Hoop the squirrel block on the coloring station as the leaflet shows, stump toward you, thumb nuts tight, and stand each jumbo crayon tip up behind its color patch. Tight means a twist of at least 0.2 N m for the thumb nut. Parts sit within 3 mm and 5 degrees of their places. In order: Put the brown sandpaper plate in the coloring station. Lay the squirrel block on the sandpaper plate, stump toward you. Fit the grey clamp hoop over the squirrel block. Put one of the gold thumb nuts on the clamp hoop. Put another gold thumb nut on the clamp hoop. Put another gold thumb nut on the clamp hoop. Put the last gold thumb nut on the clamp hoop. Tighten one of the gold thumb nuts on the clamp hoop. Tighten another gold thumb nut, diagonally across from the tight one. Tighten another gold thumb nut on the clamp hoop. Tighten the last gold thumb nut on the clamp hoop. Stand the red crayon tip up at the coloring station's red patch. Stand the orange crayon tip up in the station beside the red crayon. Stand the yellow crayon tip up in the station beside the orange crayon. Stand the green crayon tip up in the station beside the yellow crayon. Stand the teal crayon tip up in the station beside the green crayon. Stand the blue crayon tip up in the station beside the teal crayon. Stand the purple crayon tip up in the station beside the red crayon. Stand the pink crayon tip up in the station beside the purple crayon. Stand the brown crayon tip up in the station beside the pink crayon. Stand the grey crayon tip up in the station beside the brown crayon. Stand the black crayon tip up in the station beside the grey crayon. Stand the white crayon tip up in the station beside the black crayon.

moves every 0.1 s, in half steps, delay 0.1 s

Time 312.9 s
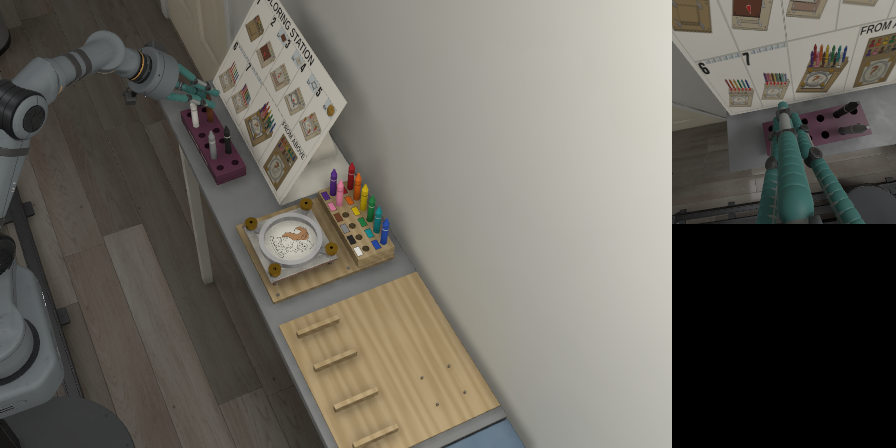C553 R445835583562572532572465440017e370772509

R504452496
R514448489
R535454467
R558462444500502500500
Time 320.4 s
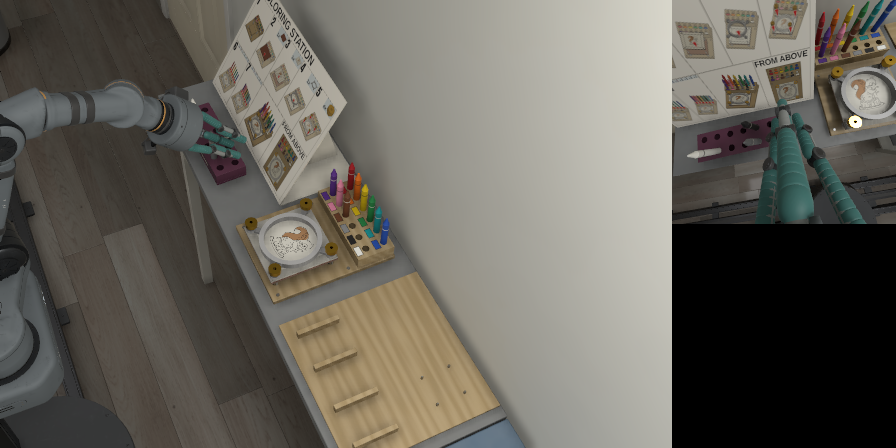C553 R461826540562572532571465439025e370758482

R420506547
R438510542
R459514534
R481514521
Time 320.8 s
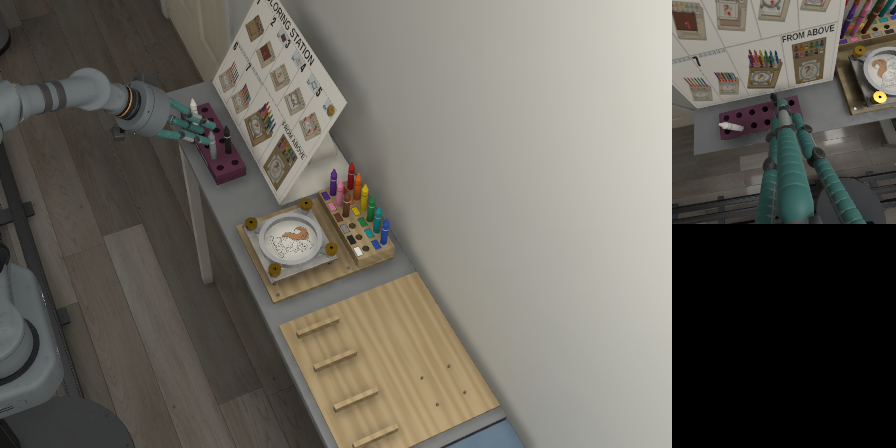C553 R445827549562571532571465440025e360758484

R494508508
hold
hold
hold
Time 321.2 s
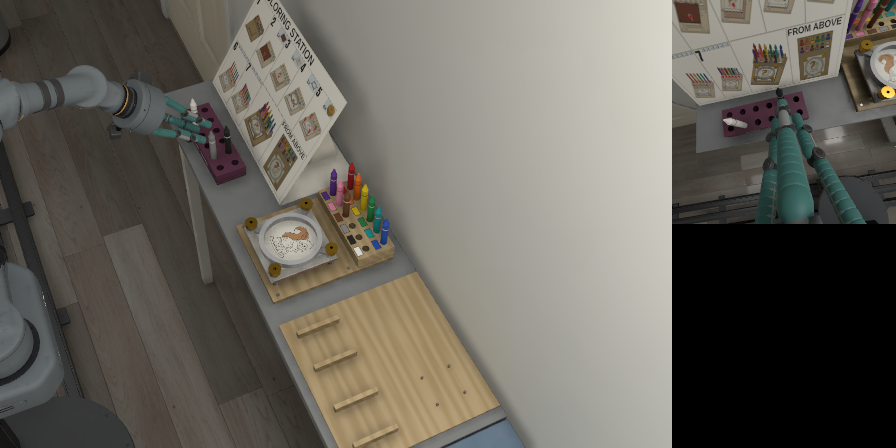C553 R443828551562572532571465439025e359759486

hold
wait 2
R508508506
R514518511498498502500
R521526515
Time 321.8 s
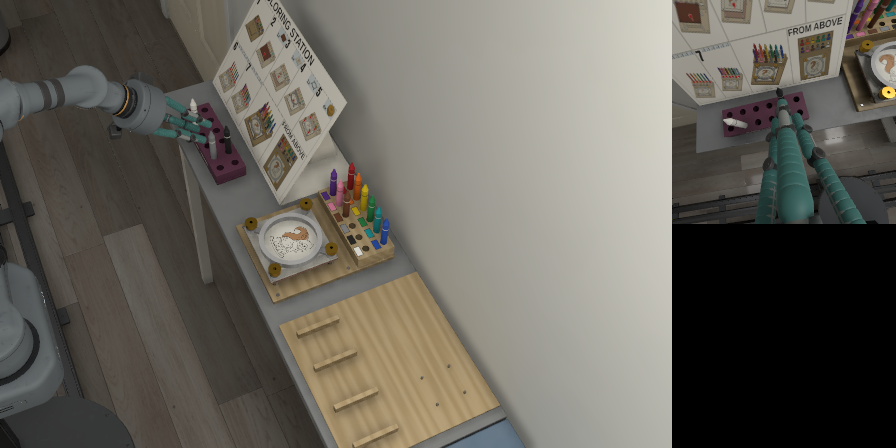C553 R444829552562572532572465439025e359759486

R521526513500500500500
R518524511
R516518509
R510512506
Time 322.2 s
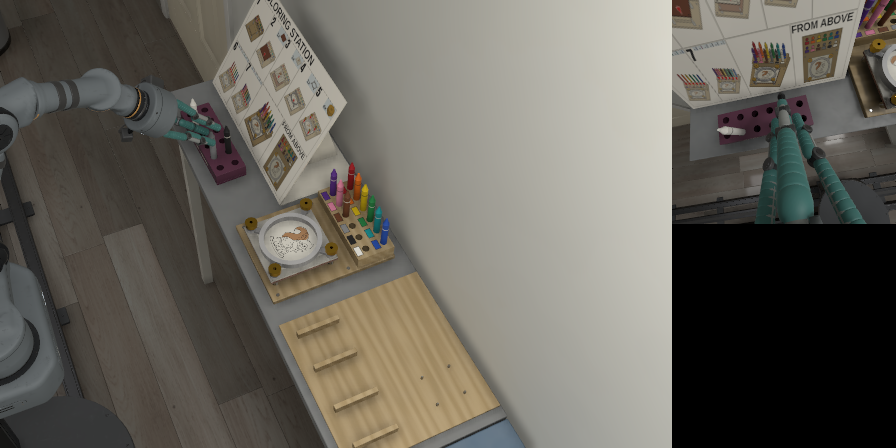C553 R449835555561572532572465440025e365762491

hold
hold
hold
R500500498500500500487
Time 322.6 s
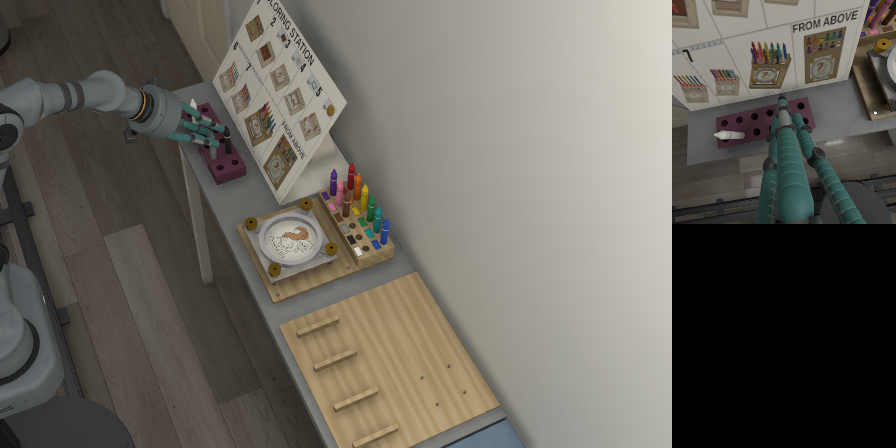C553 R449836555561572532572465440025e365762492

hold
hold
hold
hold
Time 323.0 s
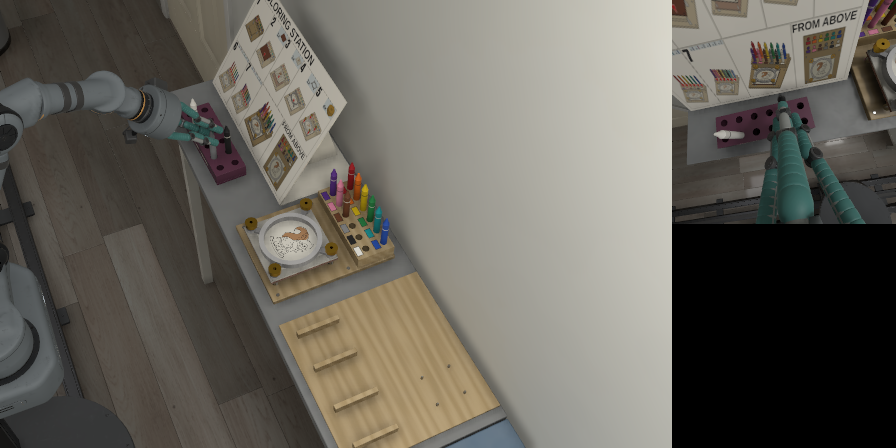C553 R449836555561572532572465440017e365762491

hold
R500496500500500500494
R500482502
R502466500
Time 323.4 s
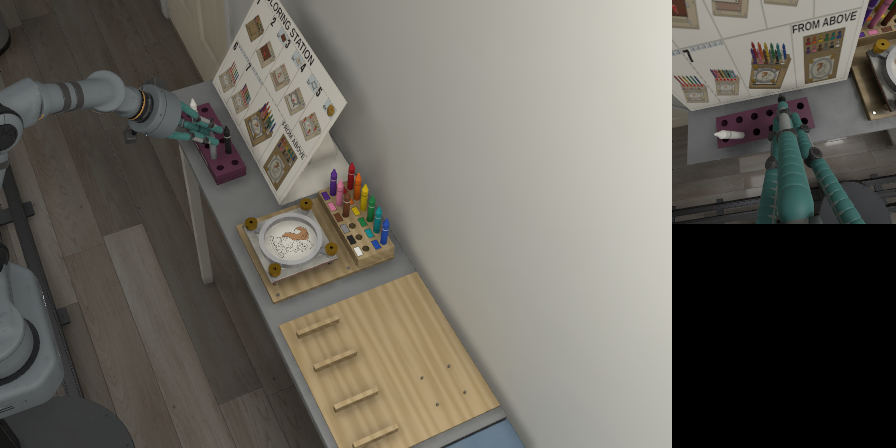C553 R449835555561572532572465440017e365762491

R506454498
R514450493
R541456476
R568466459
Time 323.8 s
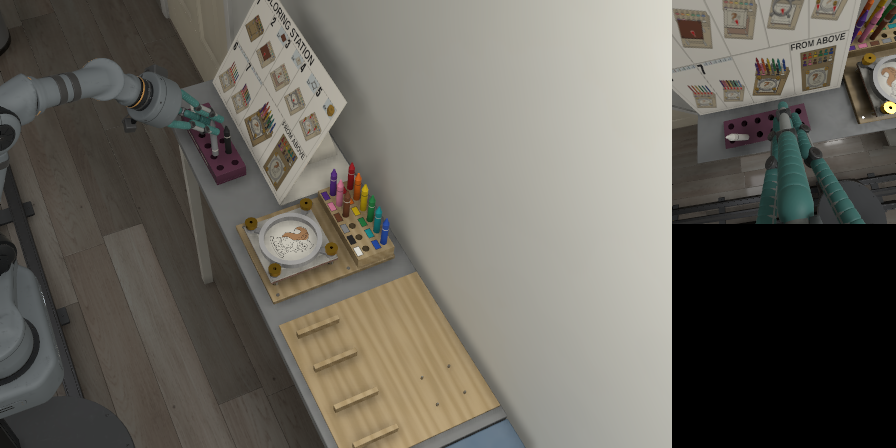C553 R452825554562572532572465440017e365760489

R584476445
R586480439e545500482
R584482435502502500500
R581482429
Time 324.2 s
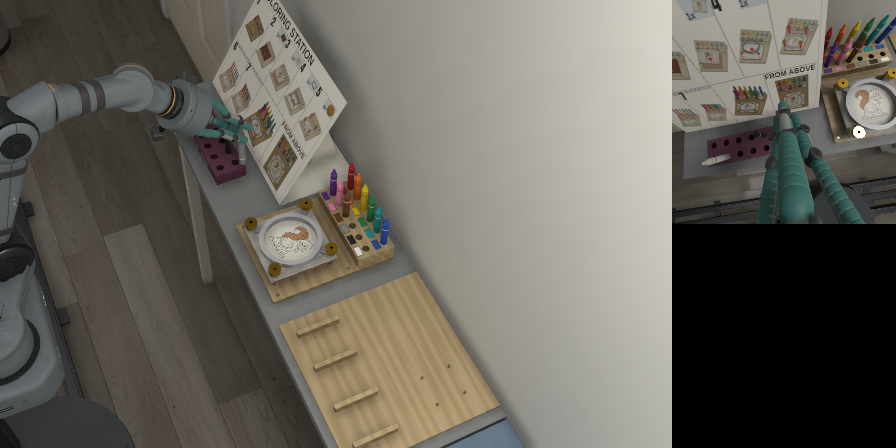C553 R471820540561572532572466439011e377759484

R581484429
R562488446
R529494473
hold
